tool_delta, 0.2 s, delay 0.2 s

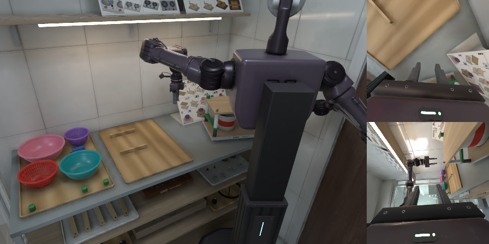R 510 508 1180, -97 -2 24, -2 100 2, 44. L -31 585 1346, -1 100 0, 24 0 97, 37. Base. Camera 823, 1 48 88, 100 -2 0

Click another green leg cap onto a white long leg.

R500500501 L534410527500499482500 B500500500
